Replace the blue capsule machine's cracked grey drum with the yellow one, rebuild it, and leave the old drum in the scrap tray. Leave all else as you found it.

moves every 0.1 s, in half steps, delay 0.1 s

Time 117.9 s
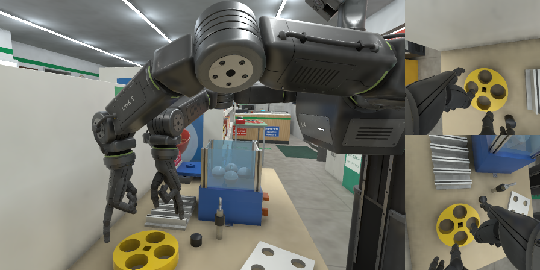C508 R470565374447575460567566535056t517556593i522620581m503629586r492532550l482532545e516493441 L464565371561574530560433544058t517446594i523380581m504371585r492468550l482469546e511483330

Le497526505
hold
hold
hold
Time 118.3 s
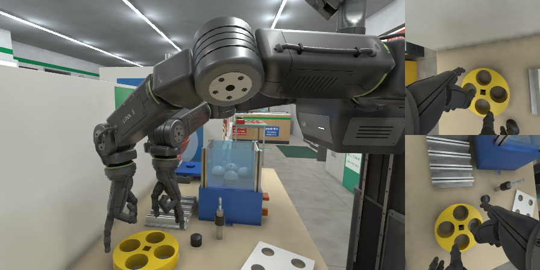C508 R470570374446574460567566534056t517556593i522620581m503629586r492532550l482532545e517502442 L465570371561574529561433543058t517446594i523380581m504371585r492468550l482469546e510488331

hold
hold
hold
R501496504 L503496503
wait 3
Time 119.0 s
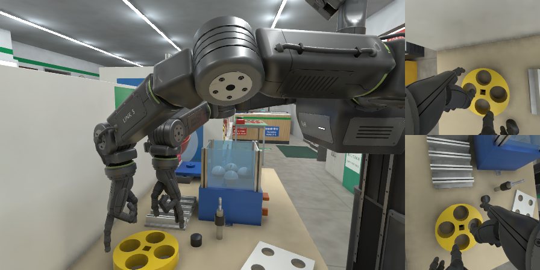C508 R470569375446574460567566534056t517556593i522620581m503629586r492532550l482532545e517502442 L465570371561574529561433543058t517446594i523380581m504371585r492468550l482469546e510488331

hold
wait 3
R504514499e505522497 L502512498
R504528499e508538493 L504528499
R504540499 L504538499
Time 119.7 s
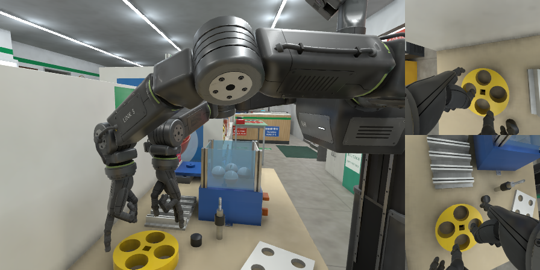C508 R470570375446574460567566534056t517556593i522620581m503629586r492532550l482532545e517502442 L465570371561574529561433543058t517446594i523380581m504371585r492468550l482469546e510488331

R502540498 L504540499
R502538498 L504538501
R502534500 L504534501
R502532500e510532490 L504532501
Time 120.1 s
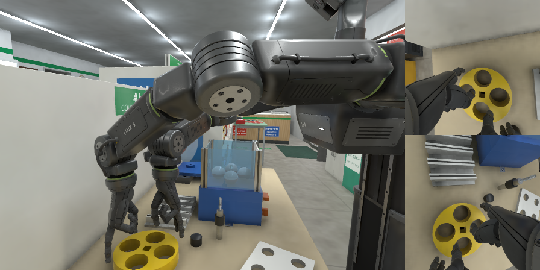C508 R470577374446574460567566534056t517556593i522620581m503629586r492532550l482532545e519508440 L465577371561574529560433543058t517446594i523380581m504371585r492468550l482469546e510492332

R502528500e510534490 L504528501e501534506
R502520500 Le502528502
L502508500
R503502503
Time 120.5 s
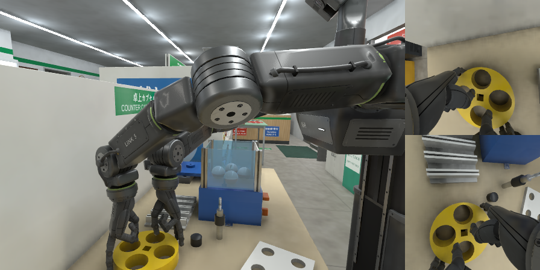C508 R470582374446574460567566534056t517556593i522620581m503629586r492532550l482532545e520513439 L465582371561574529560433543058t517446594i523380581m504371585r492468550l482469546e510497333

hold
hold
hold
Li498502503m500507507
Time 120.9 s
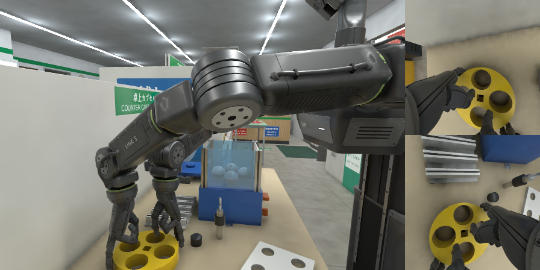C508 R470582374446574460567566534056t517556593i522620581m503629586r492532550l482532545e520514439 L465582371561574529561433543058t517446594i523380581m504371585r492468550l482469546e510498332

hold
Li498502503m499507507
Li499503503m499508506
Li499503503m499508506
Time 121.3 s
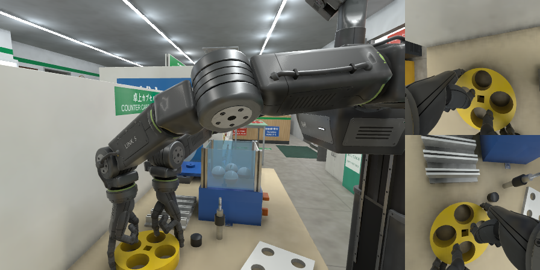C508 R470582374446574460567566534056t517556593i522620581m503629586r492532550l482532545e520514439 L465582371561574529561433543053t517446594i521382584m503378592r492468550l482469546e510498332

Li500503503m500508506
Li500503503m500508506
Ri500498503 Li500503503m501508506
Ri500497504 Li500503503m501508505
Ri500495506m501500501 Li500503503
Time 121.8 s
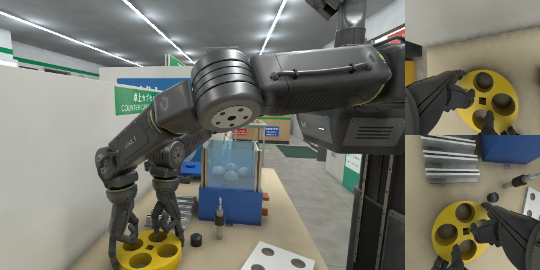C508 R470582374447575460567566534057t517556593i523622579m503629585r492532550l482532545e520513439 L465582371561574529561433543048t517446594i520387589m503384597r492468550l482469546e510498332

Rm501499502 Li500503503
Rm501498503 Lt500499499
Ri499495505m500499501 Li499504503
Ri498496504m500502497 Li499505504
Ri498496505m499497504
Ri498498503m500496505
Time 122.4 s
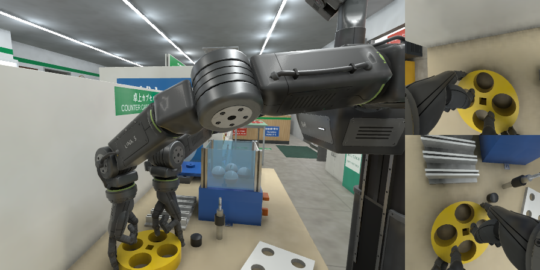C508 R470582374447575460567566534057t517556593i523621581m504630585r492532550l482532545e520513439 L465582371560574529561434543046t517445593i520388591m503384597r492468550l482469546e510498332

hold
Ri499497504m501497503
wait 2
Ri499497503
hold
Li499505504
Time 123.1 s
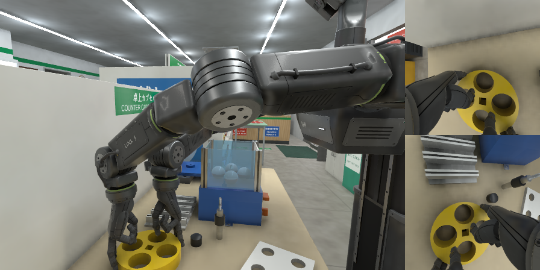C508 R471582374447575461567565534055t517556593i522620582m503628587r492532550l482532545e520513439 L464582371560574529561434543047t517445593i520388590m503384596r492468550l482469546e510498332

Rm502499501
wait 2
R498478498 L509478506
R498456500i498498502 L509456506
R503430503 L512432509500498498500
R510418510498498502500 L521418515500496498500
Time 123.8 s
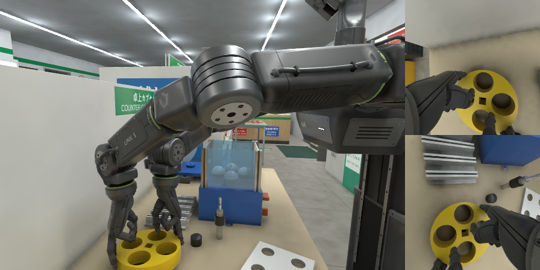C508 R470580374447575461567565535055t517556593i522620583m503628588r492532550l482532545e520512440 L464579371560575529561434544047t517445593i520387590m503384596r492468550l482469546e510496331

R522408521497496503500i499498502e482434551 L533410528500494498500e506436483
R535406534498494502500e482408564 L547406539501494496500e508432483
R543406544498494502500e487390569 L555406547501494496500m501508505e508432490
R549406548498492502500m502499501e495400569 L560406552501494496500e510436494
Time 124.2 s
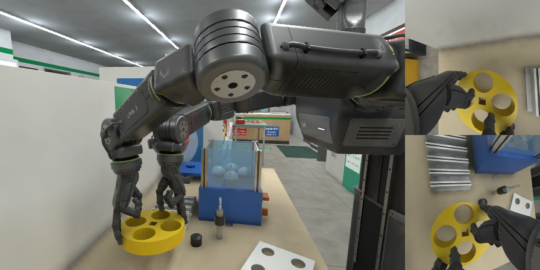C508 R474565377447575459566566535055t517556593i522620582m503628587r492532550l482532545e517502448 L468566374559575530560434546047t517445593i520387590m503383596r492468550l482469546e511485328

R549406548498492502500e504406564 L560406552503494497500e511438496
R549406548500492500500e511410560 L560406552503494497500
R547408547500494500500e517408553 L559406550502494498500
R547408545500494500500e525408555 L559406550500492498500
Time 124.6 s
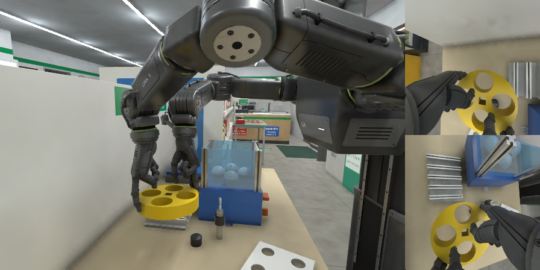C508 R482550386449575457565566538055t517556593i522620582m504628588r492532550l482532545e517485460 L476550382558575533558434548047t517445593i520388590m503384596r492468550l482469546e513473326

R547408545498494502500e532408552 L559408550e517438514
R549406546498492502500e538414551 L560406552501494496500e520432521
R549406546498492502500e542422552 L560406552503494497500e524434522
R549406546500492500500e546422549 L560406552503492497500e524438522
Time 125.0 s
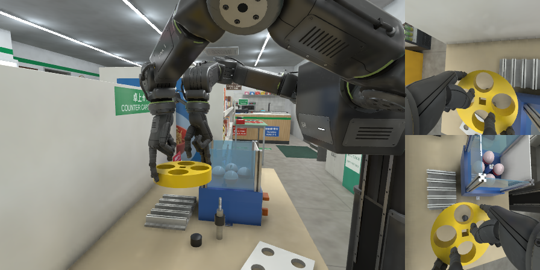C508 R490535394451575455563566541055t517556593i522620582m504628588r492532550l482532545e522469469 L485535389556575535557435550047t517445593i520388590m503384596r492468550l482469546e517462327

R549408546500494500500e550430550 L559408550503492497500e531432527
R546414543500494500500e553434547 L557414547501494496500e530436531
R539444537498494502500e545450537 L550444542500494498500
R529478527498492502500e531472527 L540478533500494498500
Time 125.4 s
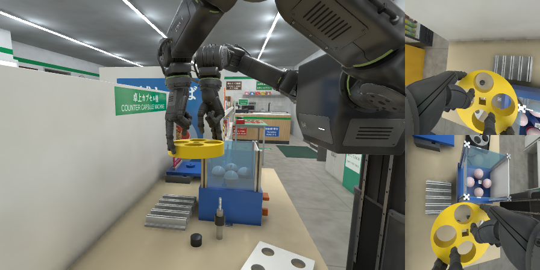C508 R499519402453575453562566543055t517556593i522620582m504628588r492532550l482532545e530456478 L493519397555575537554434552046t517445593i520388590m503384596r492468550l482469546e522450331

R517500514m502499501 L526500520
L514506511
hold
R499500496
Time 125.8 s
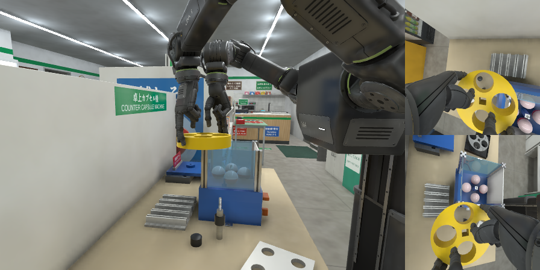C508 R503517406455575451560566545055t517556593i522620582m504628587r492532550l482532545e534453482 L498517401554575538553434554046t517445593i520388590m503384596r492468550l482469546e524447333

hold
hold
hold
hold
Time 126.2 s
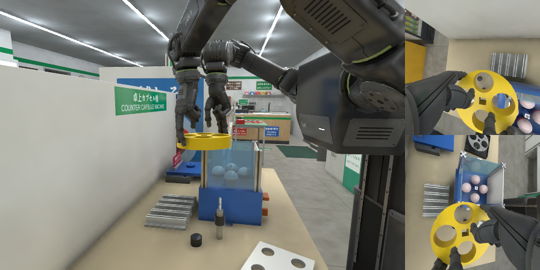C508 R503517406455575451560566545055t517556593i522620582m504628587r492532550l482532545e534452482 L498517401554575538553434554046t517445593i520388590m503384596r492468550l482469546e524447334

Ri499498503 B498497499
B491488495
B481475490
B473463485
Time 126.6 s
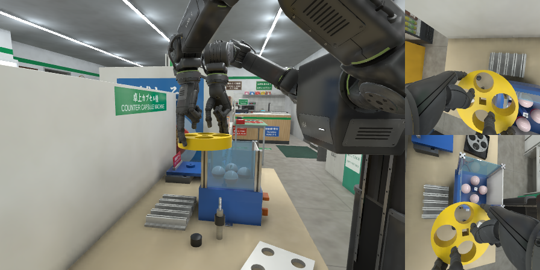C508 R504517408455575452561565545056t517556593i522621582m504629586r492532550l482532545e536452484 L499517404555574538553434553046t517445593i520388591m503384597r492468550l482469546e525447336

B467456482
B465454481
B467457482
Ri499497504 B474464485
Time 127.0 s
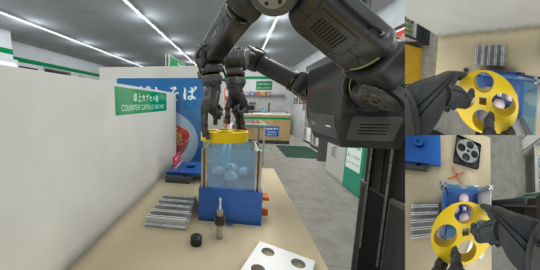C508 R522517433452574454563566541056t517556593i522621581m504629586r492532550l482532545e555452503 L517516429556575535556435551046t517445593i520388591m503384597r492468550l482469546e536447356

B482475490
B492489496
Ri499497504
hold
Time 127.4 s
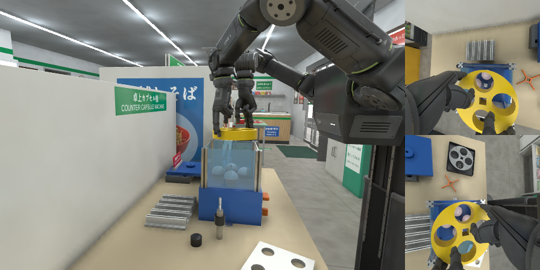C508 R530517443451574455564566540056t517556593i523621581m504629586r492532550l482532545e566453515 L524517439557575533557435550046t517445593i520388591m503384597r492468550l482469546e543447368

hold
hold
hold
hold
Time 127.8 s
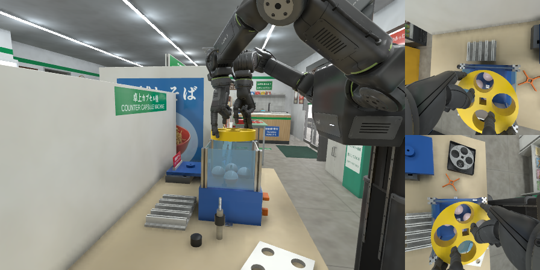C508 R529517442451575455564566540056t517556593i523621581m504629586r492532550l482532545e566453515 L523517437557575534557434549046t517445593i520388591m503384597r492468550l482469546e543447368

Ri500497504 Li498505504
hold
hold
Ri499497504m500498502 Li499505504
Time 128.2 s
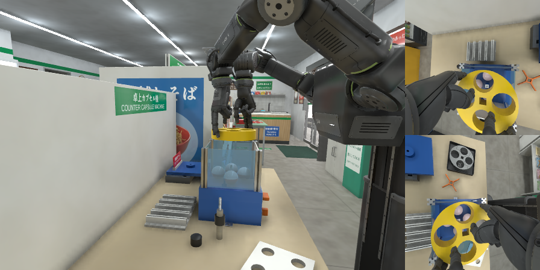C508 R529517442451575455564566540056t517556593i523621581m505629586r492532550l482532545e566453515 L523517438557575534557434549046t517445593i519388591m502384597r492468550l482469546e543447368

hold
hold
Rm501498503 L506500501
hold
R497508495500502502500 L504510501
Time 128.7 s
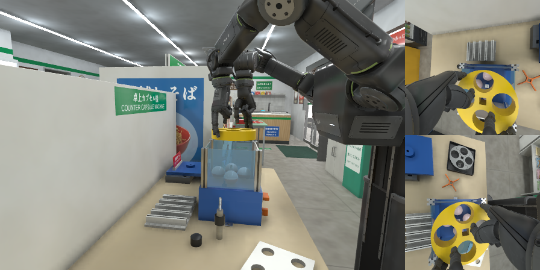C508 R529517442451575455564566540056t517556593i523621582m504629586r492532550l482532545e566453515 L523517438557575534557434549046t517445593i519388591m502384597r492468550l482469546e543447368

R495528493500504502500m501498502 L500528500502504498500
R493548492500506502500 L498550500i499504503
R493564492 L500564500502504498500
R495570495e477528491 L502572500t500500499
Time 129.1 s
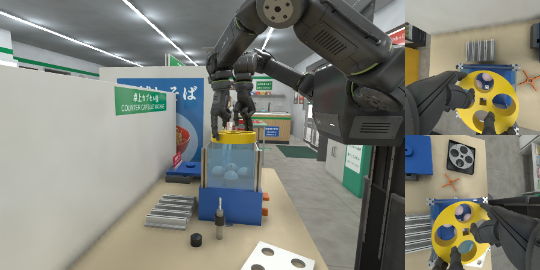C508 R528521441450575456564566539057t517556593i523622580m505629586r492532550l482532545e565454514 L523520438558575533557434548045t517445593i519389591m502385597r492468550l482469546e542449368

R497574495i500496505m501499502e477528491 L506574501
R500570498e479528491 L508572502
R500564498e480528489 L508566502
R501550496m500496504 L507552504
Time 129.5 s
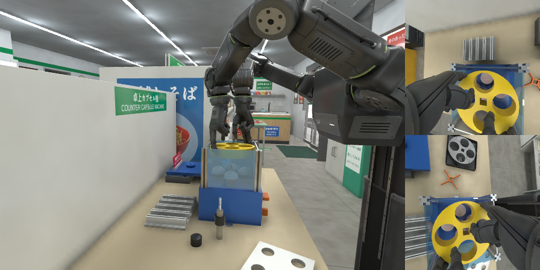C508 R528533441449575457565566538058t517556593i524622580m505630584r492532550l482532545e561458513 L522533437558574533558434548045t517445592i519389592m502385598r492468550l482469546e539454369

R499530496
R499514496
Rm501497503 L508504502
hold
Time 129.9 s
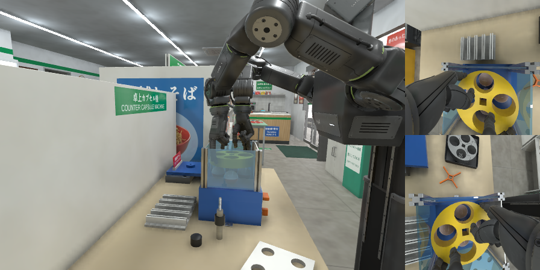C508 R528539441450575457565566538057t517556593i524621581m505629586r492532550l482532545e560461512 L522539437558574533558434548045t517445592i519389591m502385597r492468550l482469546e537457370

hold
hold
hold
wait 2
R497508495 L508510502
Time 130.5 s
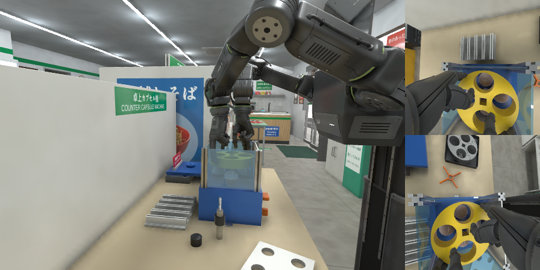C508 R528539441450575457565566538056t517556593i524621582m505629586r492532550l482532545e559461512 L522539437558575533558434548045t517445592i519389591m502385597r492468550l482469546e537457370

R497518495 L508520502i498504503
R497524495 L506526501
R497524495 L505524503
R497522495 L505522503
